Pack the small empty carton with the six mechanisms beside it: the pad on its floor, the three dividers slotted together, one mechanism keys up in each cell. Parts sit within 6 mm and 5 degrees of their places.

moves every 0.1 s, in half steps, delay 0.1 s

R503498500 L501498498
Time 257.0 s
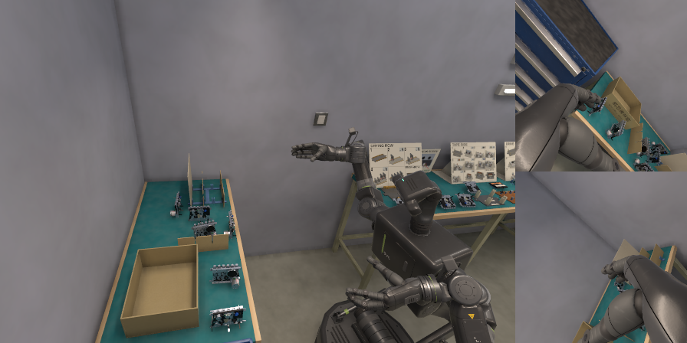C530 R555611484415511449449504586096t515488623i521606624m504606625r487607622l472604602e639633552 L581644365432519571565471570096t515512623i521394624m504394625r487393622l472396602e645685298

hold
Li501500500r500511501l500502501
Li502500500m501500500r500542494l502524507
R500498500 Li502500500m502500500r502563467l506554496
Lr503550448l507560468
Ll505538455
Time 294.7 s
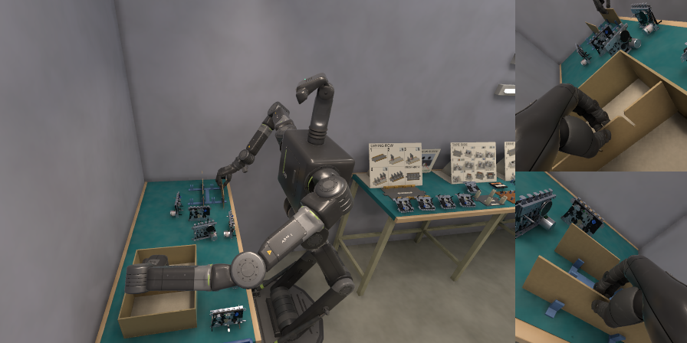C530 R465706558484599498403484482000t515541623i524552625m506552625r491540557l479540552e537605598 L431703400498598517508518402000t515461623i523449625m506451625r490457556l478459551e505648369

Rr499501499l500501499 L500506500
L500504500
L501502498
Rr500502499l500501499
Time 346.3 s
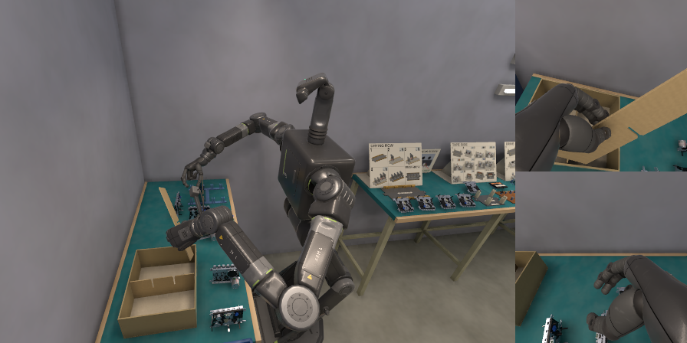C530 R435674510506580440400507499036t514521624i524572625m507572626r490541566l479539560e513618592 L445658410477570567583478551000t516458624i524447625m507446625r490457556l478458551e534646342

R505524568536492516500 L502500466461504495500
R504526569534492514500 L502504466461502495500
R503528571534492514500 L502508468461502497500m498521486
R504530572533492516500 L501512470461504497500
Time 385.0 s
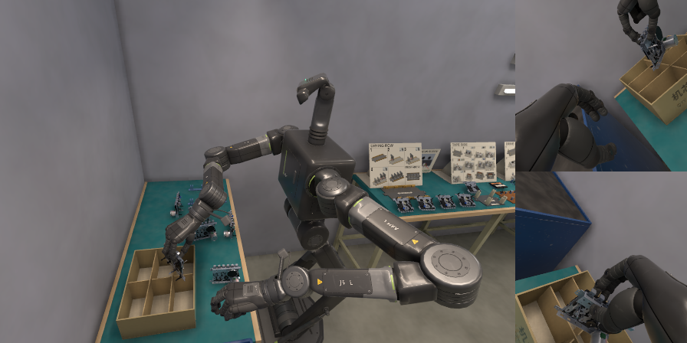C530 R444666394479597487428475436009t515534624i524558625m507558624r490543556l478542551e467631496 L493668352466594500594534500041t514481624i524425625m506425625r490460566l478460559e602601334

R407496531502538501500e501488486
R404498531500538503500e500480480
R402502534502540504500e499466476
R402508534502538504500e502474471
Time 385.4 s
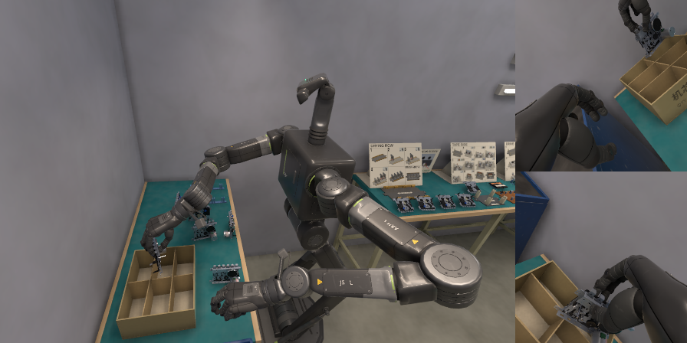C530 R422667401475597495412475460009t515534624i524558625m507558624r490543556l478542551e466628493 L493668352466594500594534500041t514481624i524425625m506425625r490460566l478460559e602601334

R407518534500534503500e506486469
R430530524502526501500
R462536516502518501500i498488496m499489495
R491530505500510500500
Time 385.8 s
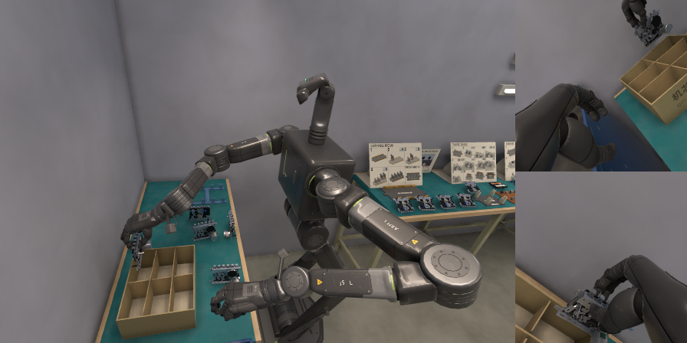C530 R408671405474597500406475476009t515534624i524558625m507558624r490543556l478542551e468627487 L493668352466594500594534500041t514481624i524425625m506425625r490460566l478460559e602601334

R500514503499504502500
R502502501
hold
hold
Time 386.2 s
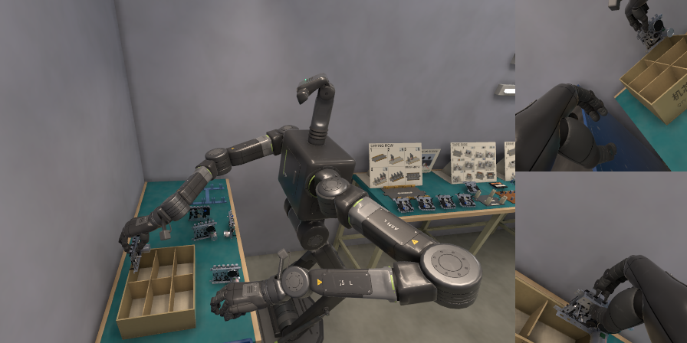C530 R407675406473596501406474479009t515533624i524557626m507558625r490543556l478542551e469628486 L493668352466594500594534500041t514481624i524425625m506425625r490460566l478460559e602601334

hold
hold
R503496502
hold
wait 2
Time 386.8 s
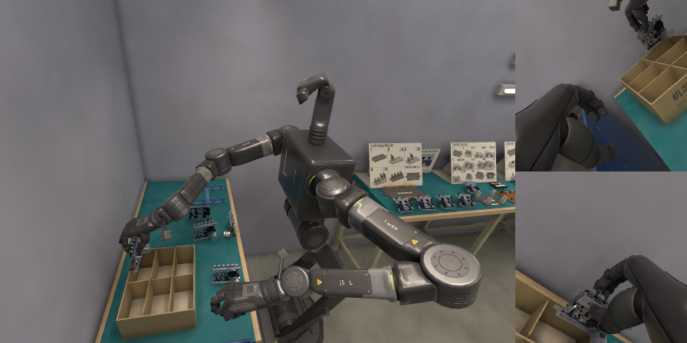C530 R407675406473596501406474479009t515533624i524557626m507558625r490543556l478542551e469628487 L493668352466594500594534500041t514481624i524425625m506425625r490460566l478460559e602601334

R503500502501502498500
R504506501500504497500
R504514501
R503520502
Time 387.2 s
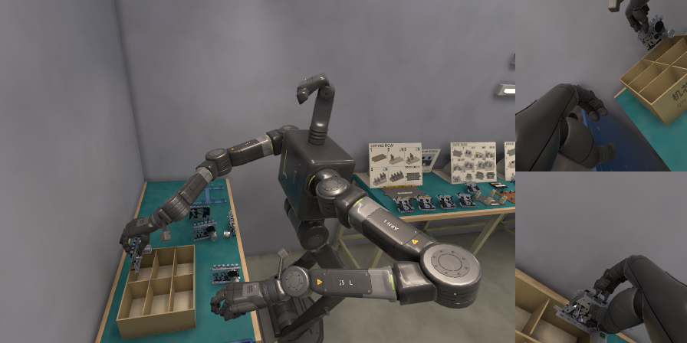C530 R408676405475597501405475481009t515533624i524557626m507558625r490543556l478542551e469629486 L493668352466594500594534500041t514481624i524425625m506425625r490460566l478460559e602601334

R502526504
R502530501
R502532501
R502532501
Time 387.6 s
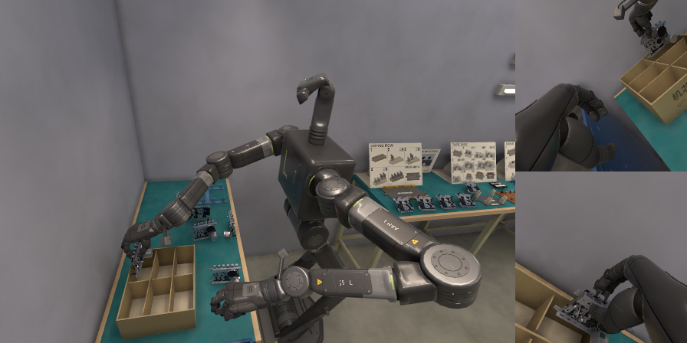C530 R408683405475597501405476481009t515533624i524557626m507558625r490543556l478542551e471632485 L493668352466594500594534500041t514481624i524425625m506425625r490460566l478460559e602601334

R500518503
hold
hold
hold
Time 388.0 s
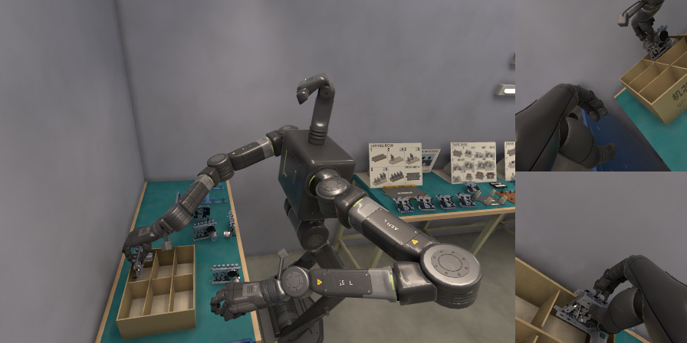C530 R408685405475597501405475481009t515533624i524557626m507558625r490543556l478542551e471634484 L493668352466594500594534500041t514481624i524425625m506425625r490460566l478460559e602601334

hold
R502512504
R502530504
R503550502
R504558501
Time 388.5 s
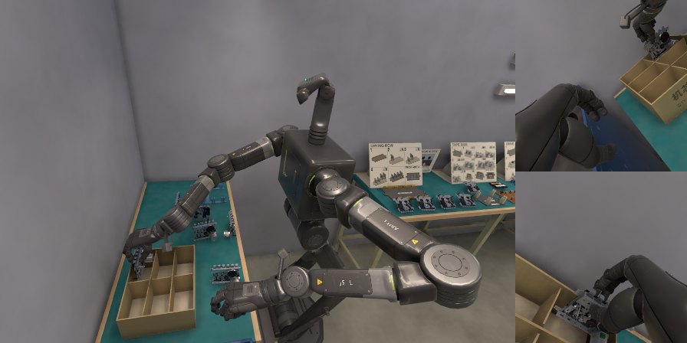C530 R408691406475597501405475481009t515533624i524557626m507558625r490543556l478542551e473637483 L493668352466594500594534500041t514481624i524425625m506425625r490460566l478460559e602601334

R503562502t502523492i498489496m499488494
R503554502e518518481
R502538504
R502524501
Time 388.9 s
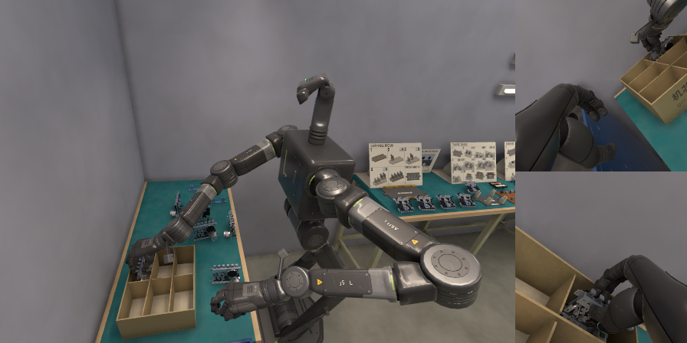C530 R408702406475597501405475481009t515533624i524557626m507557625r490543556l478542551e476641480 L493668352466594500594534500041t514481624i524425625m506425625r490460566l478460559e602601334

R500510503498500499500
R500502503
hold
hold
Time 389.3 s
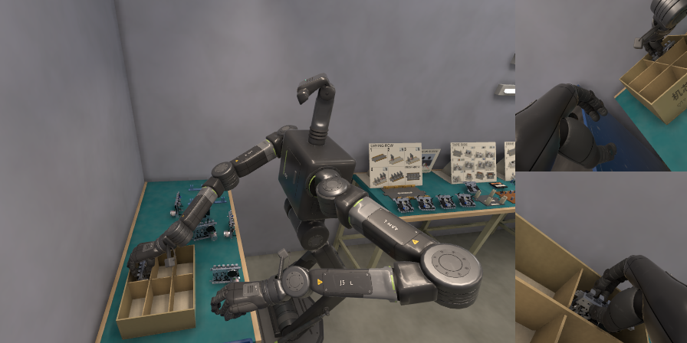C530 R408704406475597500405476481009t515533625i524557626m507557625r490543556l478542551e477642480 L493668352466594500594534500041t514481624i524425625m506425625r490460566l478460559e602601334

Rt501513496i499495498m499494497
Rt501500500i500499500m500499500
Rt500499500i500501500m500501500
Rt500499500i500502500m500502500
Rt500499500i500503500m500503500
Rt500498500i500503500m500503500
Ri500503500m500504500
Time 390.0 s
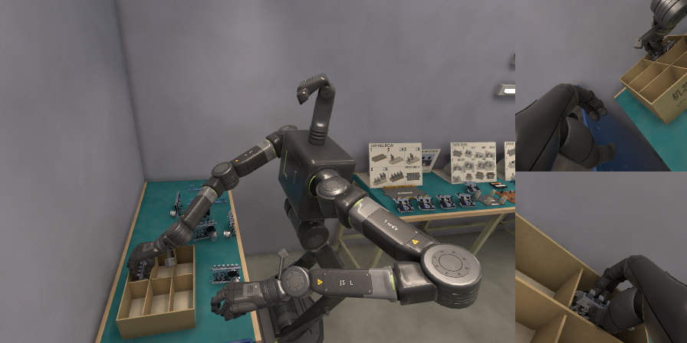C530 R408704406475597500405476481014t515530625i524559625m507558625r490543556l478542551e477642480 L493668352466594500594534500041t514481624i524425625m506425625r490460566l478460559e602601334

hold
Rt500501500m501504501 L496500512500502500500
Rm501504501 L486506530498506499500
Rm501504501 L474514556497512500500
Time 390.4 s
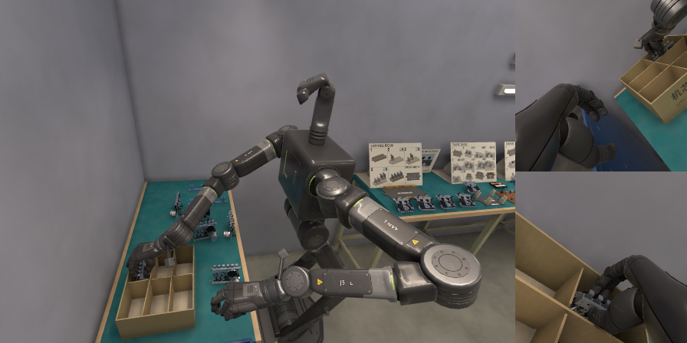C530 R408704406475597500405476481017t515529625i524561625m508560624r490543556l478542551e477642480 L493669353466594500594534499041t514481624i524425625m506425625r490460566l478460559e600602333

R499498502i500499500m500504501 L464522578494516501500
R499492502m500504501 L457524593494520501500
R499486502 L455526599492524501500
R499468502 L454526604490526500500
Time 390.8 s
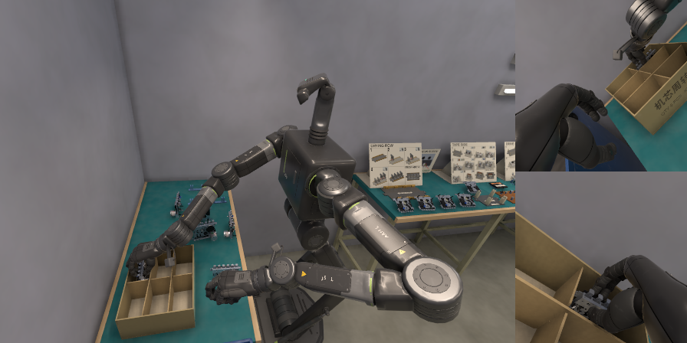C530 R408703406475597500405476481017t515530625i524561625m508561624r490543556l478542551e476641481 L485673368466594501593534487041t514481624i524425625m506425625r490460566l478460559e585609327

R500448503 L455526605489526501500
R502420504499498502500i500501500m500499500r500499501l500500501 L455524605489526501500
R504398508498496503500t500501499i500502500m499498500r500498503l501498503e466456537 L458522605490528500500
R508390522496494502500r500497504l500499503 L461518607490528497500e382532511
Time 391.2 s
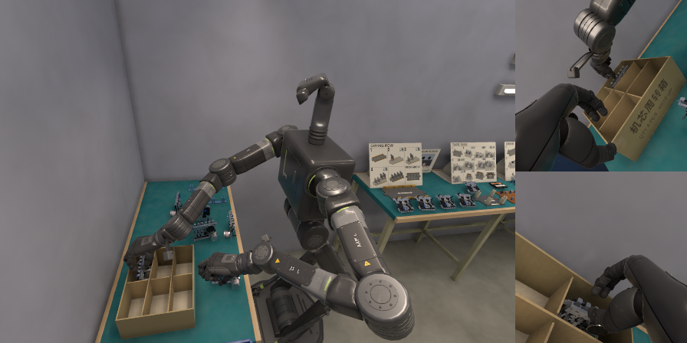C530 R408691406474597500405475481018t515530625i524561625m508563625r490543557l478542552e471636486 L476679388466594500589532468041t514481624i524425625m506425625r490460566l478460559e562618326

R516390541493492502500t500501500i499501500r500499506l500498505 L463516608491530498500e379522521
R522410566492492504500m499500500r500499505l500499504 L463514608492532497500e381518531
R529432589492492504500r500499503l500500503 L464514607495532496500e389514537
R535458607492492504500r500500502l501500502 L466512608498532493500
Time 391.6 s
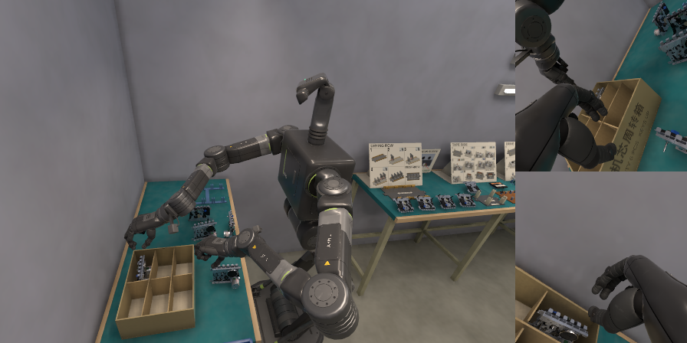C530 R411672415472596494407471477017t516531625i524562625m506562625r490540563l478539557e464629505 L468683410468595502581528448041t514481624i524425625m506425625r490460566l478460559e537622331

R538480617492490504500t499501500r500500502 L465512605501534493500
R539496618492490504500 L464512607503534492500
R539500618493492502500r500500502l500500501e521504634 L464512607506534492500
R539500618496492502500r500500501e531496632 L466512608507534491500
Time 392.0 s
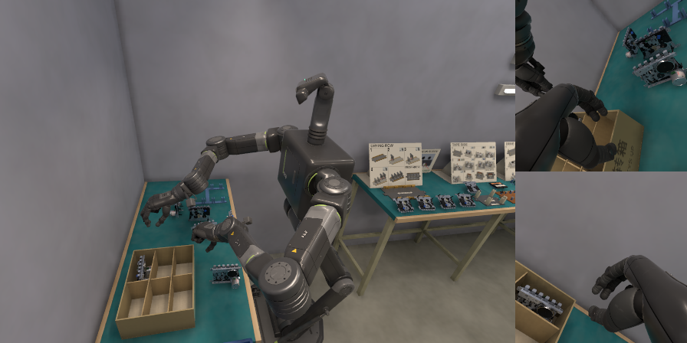C530 R418668437469594487410466473016t515532625i523562625m506562625r490540565l479539559e465630533 L460686431475596509568524431041t514481624i524425625m506425625r490460566l478460559e517622343

R539500618498492503500e540494626 L464512607507534491500
R538502617499492502500e550492621 L463512606508532493500
R538502617502494501500e556484616 L464512607507530495500
R539500615503494500500e564476609 L466514601507526495500
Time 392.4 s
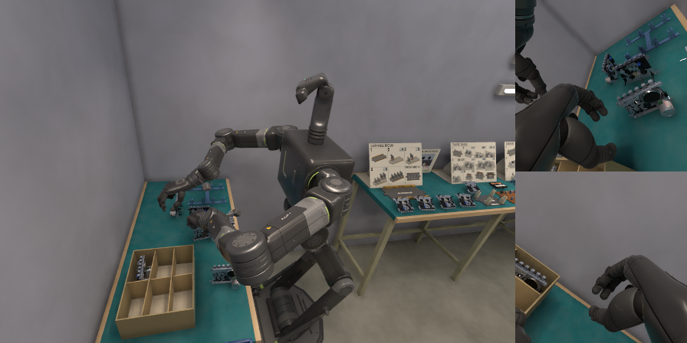C530 R425668460468593483412464469016t515532625i523562625m506562625r490540566l478539559e475628558 L453689453484597519552524418041t514481624i524425625m506425625r490460566l478460559e498615361

R539500612506494499500 L468518595505524497500
R539498612506494499500 L475520577504518498500
R539498612506496499500 L483524553503512500500
R539498609504496498500 L493520525
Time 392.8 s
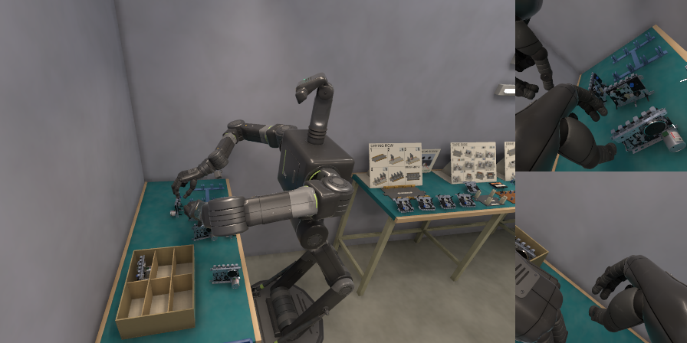C530 R432668483468594485413465465016t515532625i523562625m506562625r490540566l478539559e491623578 L447693471490597523539526412041t514481624i524425625m506425625r490460566l478460559e488607383

R536496603504496498500 L499510507500502500500
R531496586503496500500
R524498567
R515500542500498500500
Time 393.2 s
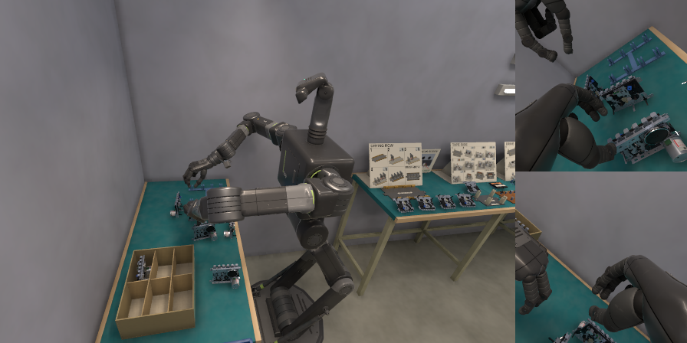C530 R438668503469594486414466462016t515532625i523562625m506562625r490540566l478539559e508616590 L446695473490597524538526411041t514481624i524425625m506425625r490460566l478460559e487607386

R508498519
R503498502
hold
hold
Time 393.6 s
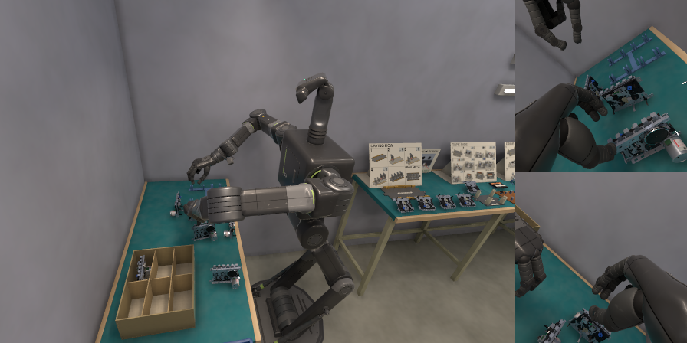C530 R439668507469594486414466461016t515532625i523562625m506562625r490540566l478539559e511615592 L446696473490597524538526411041t514481624i524425625m506425625r490460566l478460559e487607386

hold
hold
R502498497 L502498497
L504498495
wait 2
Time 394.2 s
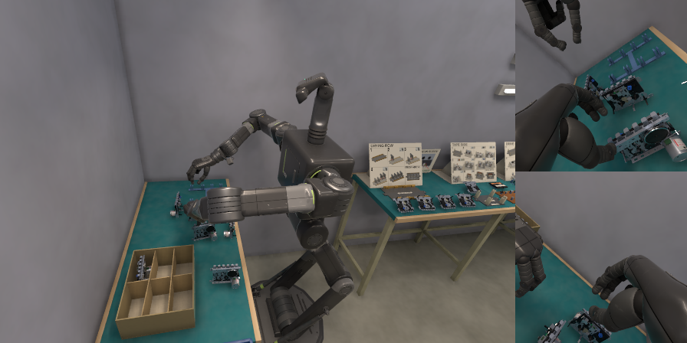C530 R439668507469594486414466461016t515532625i523562625m506562625r490540566l478539559e511615592 L446696473490597524538525411041t514481624i524425625m506425625r490460566l478460559e487607385

hold
L506508499t501497500i500503500m500502500
L507522501t501495500i500505500m500505500
L508534499t500495500i500505500
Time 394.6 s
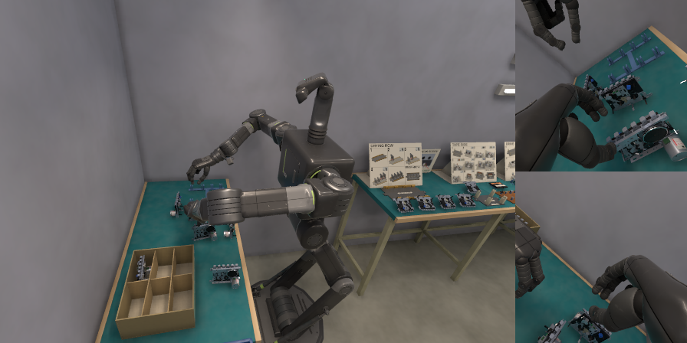C530 R439668507469594486414466461016t515532625i523562625m506562625r490540566l478539559e511615592 L447698473490597524538526411037t515479624i524427625m506427625r490460566l478460559e487610385

L507540501500500503500t500495500i500505500m500505500
R502496497 L506536499t500496500i500505500m500505500
L504528498t500496500i500505500m500505500
L501514498t500496500i500505500m500505500
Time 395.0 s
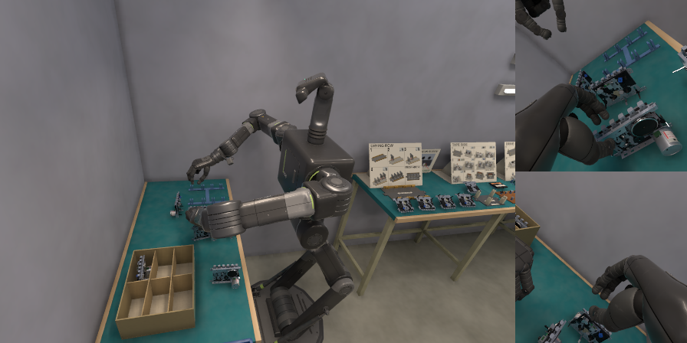C530 R439668506469594486414466461016t515532625i523562625m506562625r490540566l478539559e511615592 L448705473489597524538526411025t515474625i524434625m506434625r490460566l478460559e488618384

Lt500495500i500505500m500505500
Lt500495500i500505500m500505500
Lt500495500i500505500m500505500
Lt500495500i500505500m500505500
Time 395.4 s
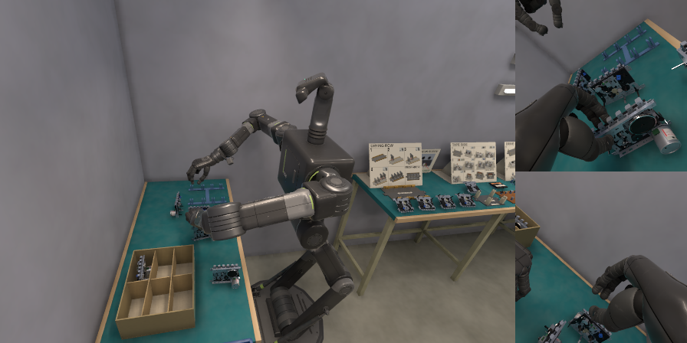C530 R439668507469594486414466461016t515532625i523562625m506562625r490540566l478539559e511615592 L448706473489597524538526411014t515469625i524440626m506439626r490460566l478460559e488619384

Lt500500499i500505500m500500499
Lt500495498i500502499m500503498
Lt501486495i499506497m500507496r500500498l501500499
Lt502477492i498509496m500511496r500500497l501500497
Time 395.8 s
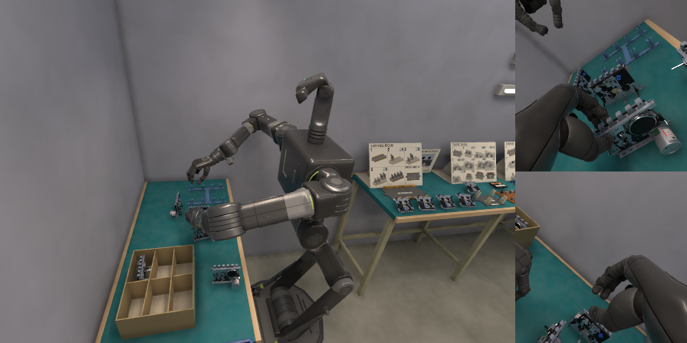C530 R439668507469594486414466461016t515532625i523562625m506562625r490540566l478539559e511615592 L448706473489597524538526411012t515468624i524442625m506439625r490460566l478460559e488619384

Lt503474491i498511496m499513495
Lt503476491r500500497l501500498
Lm499514493r500500497l501499498
Ll500500498
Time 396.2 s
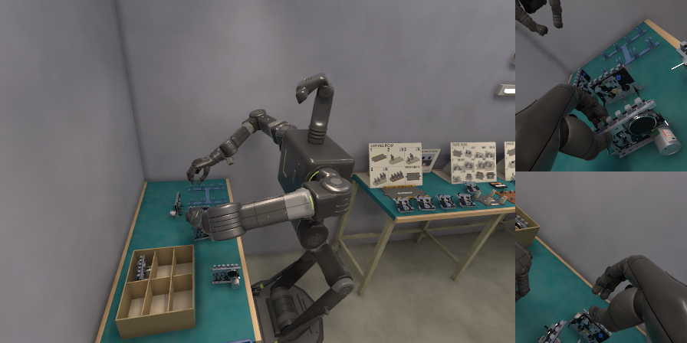C530 R439668507469594486414466461016t515532625i523562625m506562625r490540566l478539559e511615592 L448706473489597524538526411010t515466624i524442625m506439626r490460562l479460556e488619384

Lr500500497l500500498
hold
Lr500499497l500499498
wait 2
Lm499515493r500499498l500499498
R504498495
R503498492502498501500
